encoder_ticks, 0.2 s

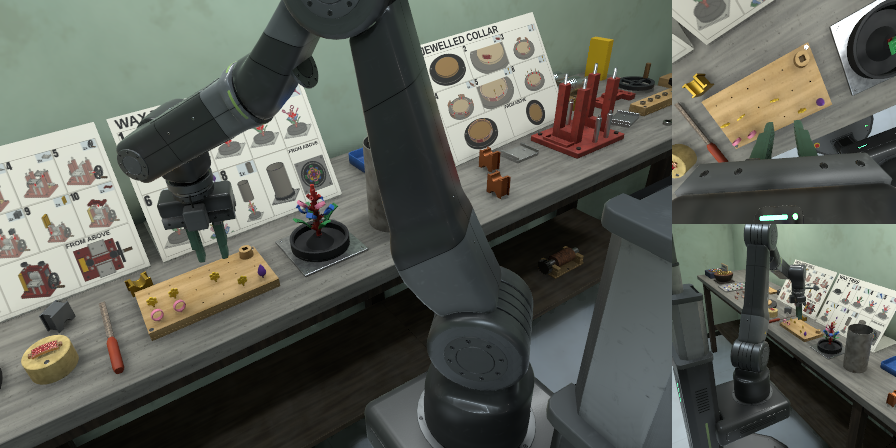R joints -41 25 90 -3 63 63, 447 240 104, 5 -2 -100, -35 -94 0, 28. Torso joints 336. Base. Camera -280 338 584, 76 -35 -54, -47 -88 -10
1578,2337,3077,2014,2762,2768,28,336,0,0,2048

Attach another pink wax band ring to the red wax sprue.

1561,2389,3008,2081,2823,2577,28,336,0,0,2048
